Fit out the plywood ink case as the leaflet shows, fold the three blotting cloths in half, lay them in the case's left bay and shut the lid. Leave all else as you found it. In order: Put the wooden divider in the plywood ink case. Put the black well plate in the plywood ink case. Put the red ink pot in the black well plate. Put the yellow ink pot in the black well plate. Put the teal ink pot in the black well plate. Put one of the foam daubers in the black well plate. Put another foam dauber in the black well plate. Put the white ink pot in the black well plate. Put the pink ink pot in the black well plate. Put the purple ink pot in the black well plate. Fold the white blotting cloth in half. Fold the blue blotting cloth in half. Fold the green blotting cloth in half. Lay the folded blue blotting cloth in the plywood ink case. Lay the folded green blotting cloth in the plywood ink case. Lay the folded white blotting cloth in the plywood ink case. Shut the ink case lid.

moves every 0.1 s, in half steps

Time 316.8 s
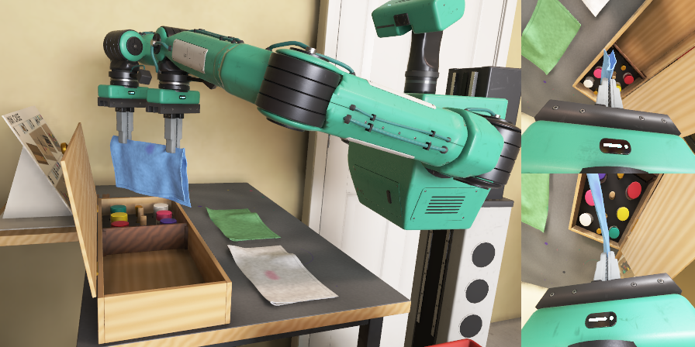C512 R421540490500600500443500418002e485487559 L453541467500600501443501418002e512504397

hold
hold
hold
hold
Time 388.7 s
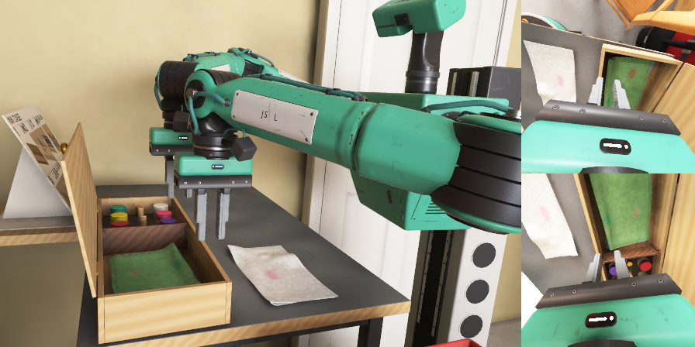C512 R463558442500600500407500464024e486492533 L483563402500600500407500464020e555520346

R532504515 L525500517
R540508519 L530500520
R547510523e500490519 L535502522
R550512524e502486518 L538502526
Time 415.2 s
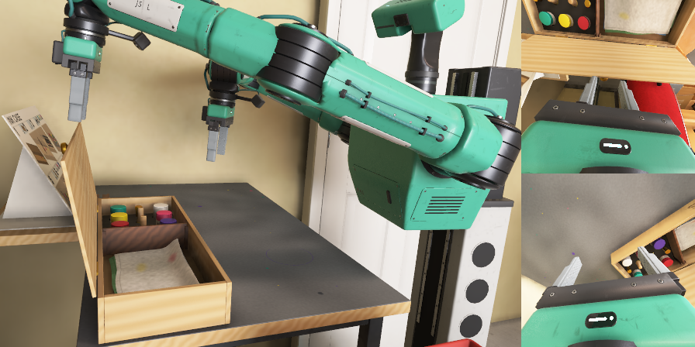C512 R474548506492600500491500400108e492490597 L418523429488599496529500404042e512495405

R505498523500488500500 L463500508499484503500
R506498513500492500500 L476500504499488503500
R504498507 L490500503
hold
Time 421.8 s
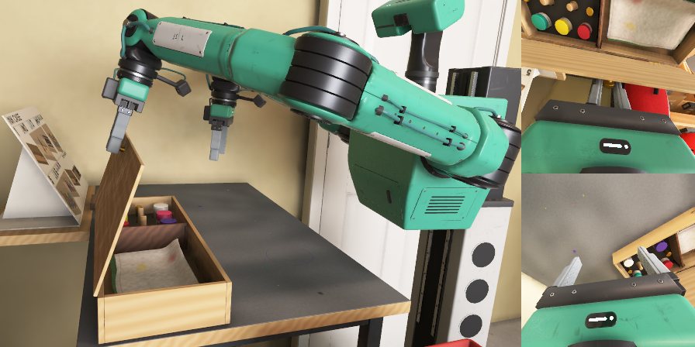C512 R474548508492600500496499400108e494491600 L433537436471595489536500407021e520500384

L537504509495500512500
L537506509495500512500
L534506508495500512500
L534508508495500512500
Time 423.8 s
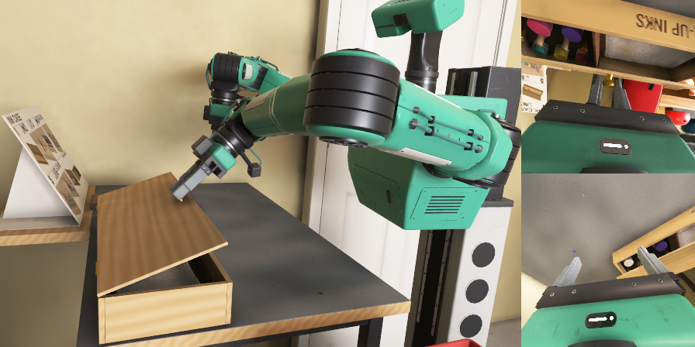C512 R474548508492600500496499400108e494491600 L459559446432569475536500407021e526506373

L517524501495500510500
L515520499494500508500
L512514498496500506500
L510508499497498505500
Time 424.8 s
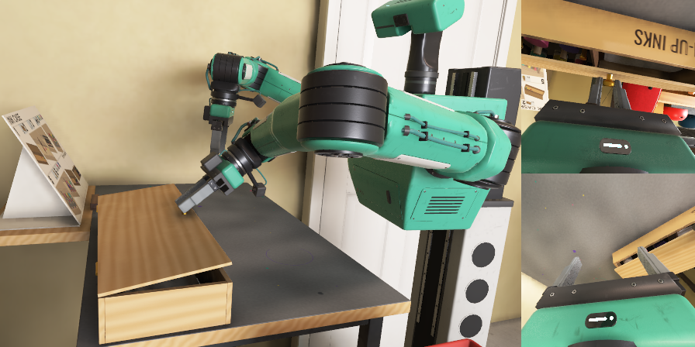C512 R474548508492600500496499400108e494491600 L461565447427562472536501407021e524510375

L506502498498500501500
L506504498
L506504498
L506504498498498501500
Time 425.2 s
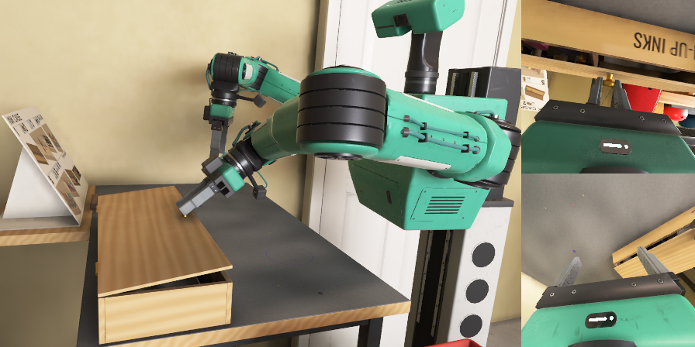C512 R474548508492600500496499400108e494491600 L462566447426562472535500407021e524511375

L506504498496498501500
L506506498
L506504498498500501500
L506504498
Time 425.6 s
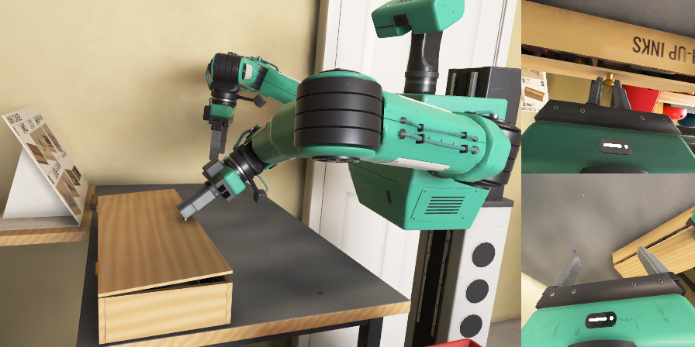C512 R474548508492600500496499400108e494491600 L462568447426561471536500407021e523512375

L506504498499500503500
L506504498
L506506498
L506504498
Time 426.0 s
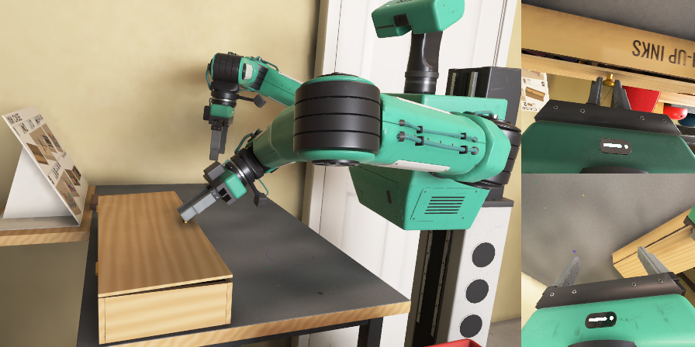C512 R474548508492600500496499400108e494491600 L462570447425560472535500407021e523513375

L506504498498498501500
L505502496
L503502497498500501500
hold
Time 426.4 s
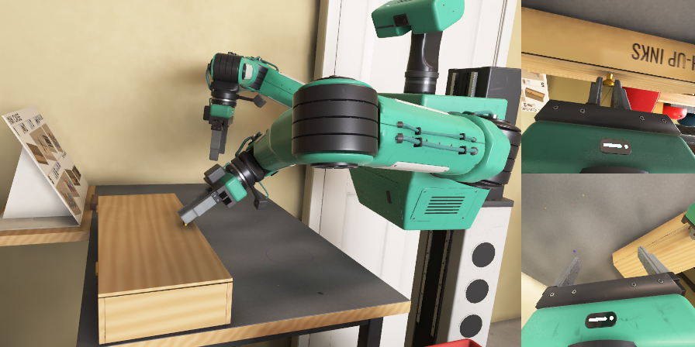C512 R474548508492600500496499400108e494491600 L462571447425559471536500407021e522514376

L503498497
hold
hold
L502498499500500500500
hold
hold
hold
L502498499500500500500
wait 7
L502498499500500500519
hold
hold
hold
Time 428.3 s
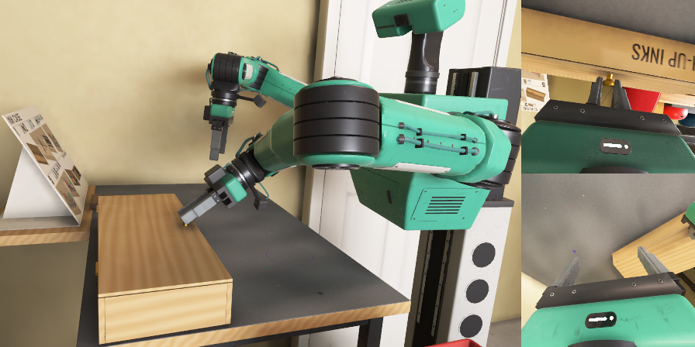C512 R474548508492600500496499400108e494491600 L462571447424559472535500406021e523514375

hold
hold
hold
hold
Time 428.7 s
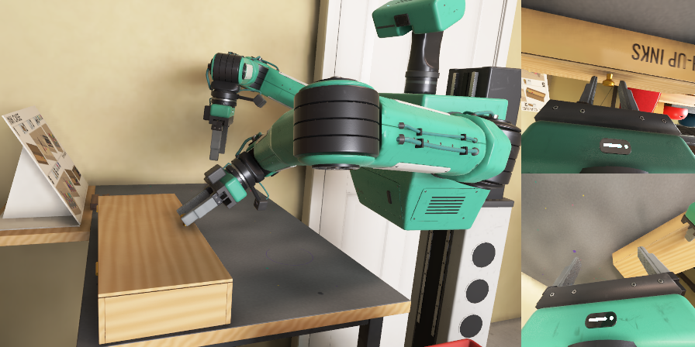C512 R474548508492600500496499400108e494491600 L462571447424559472535500406040e523514375

L504498501500500500505
L511490501
L518482503498498501510
L527472506
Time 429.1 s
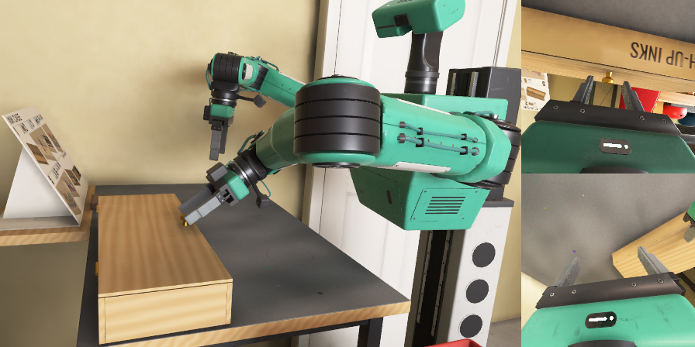C512 R474548508492600500496499400108e494491600 L464569447424559471536500407055e523513376

L537466509499500498510
L545462502502500493500
L553462494505500488509e520472483
L558466485507500483500
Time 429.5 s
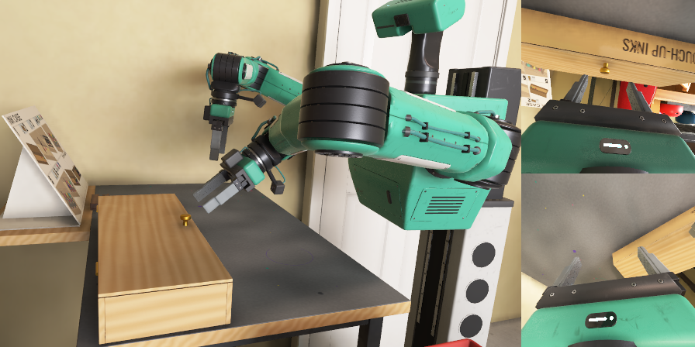C512 R474548508492600500496499400108e494491600 L473562448427562472536499407074e525509374

L564470477508498479509
L565472473507498477500
L565474473507500477509
L565474473509500476500e547484462
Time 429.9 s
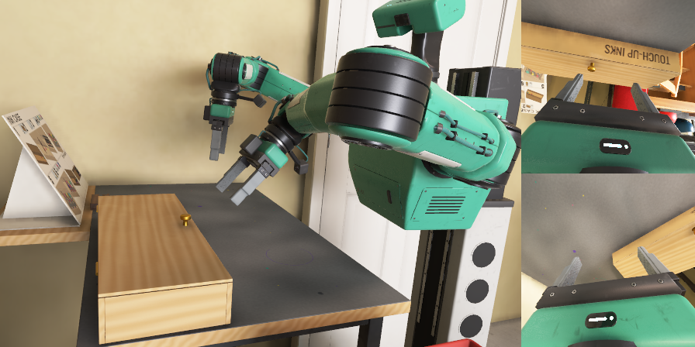C512 R474548508492600500496499400108e494491600 L486556443438575475536499407092e533505366

L565474473509500476509
L563472473509498476500
L563474475507498477506
L556476478506500481500
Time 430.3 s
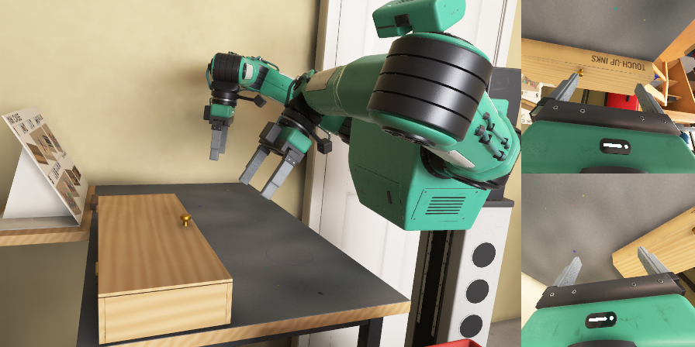C512 R474548508492600500496499400108e494491600 L499551438452585480536499407107e543502358

L546480481507500483500
L536484486506500486500
L526488489503500491500
hold
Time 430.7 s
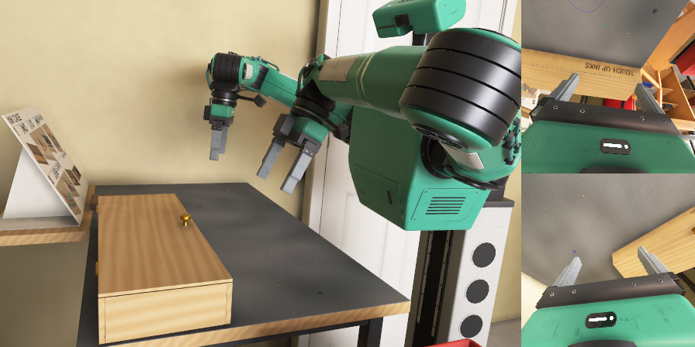C512 R474548508492600500496499400108e494491600 L507547435460590484536500407107e549502353

L506498500499498498500
hold
hold
hold
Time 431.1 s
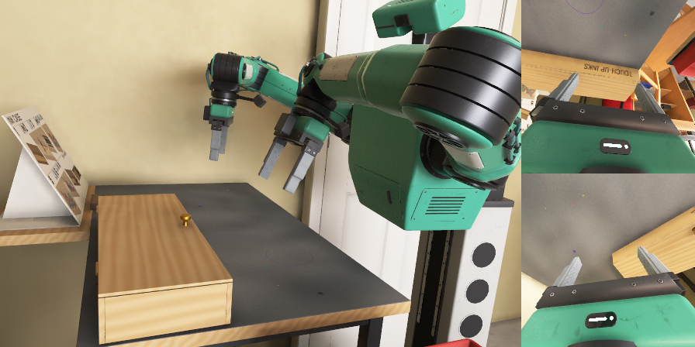C512 R474548508492600500496500400108e494491600 L507547434461591484536499407107e549501353

L502498499
L500498500
hold
hold
hold
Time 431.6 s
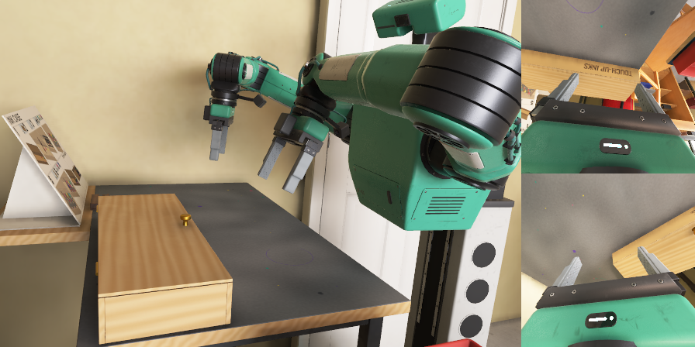C512 R474548508492600500496500400108e494491600 L507547434461591484536499407107e549502353

hold
hold
hold
hold
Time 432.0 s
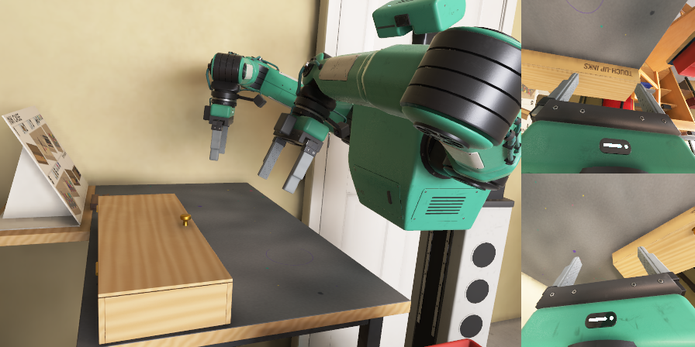C512 R474548508492600500496500400108e494491600 L507547434461591484536499407107e549502353

hold
hold
hold
hold
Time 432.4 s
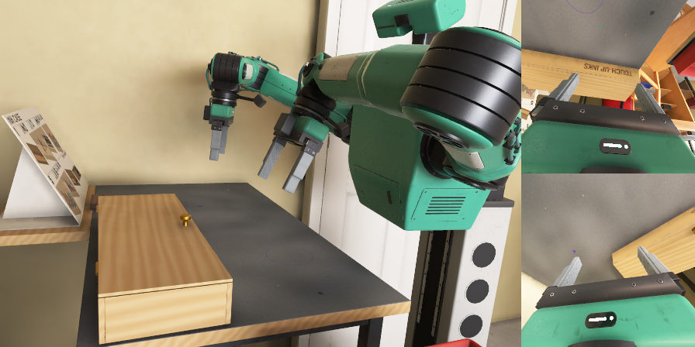C512 R474548508492600500496500400108e494491600 L507547434461591484536499407107e549502353

done
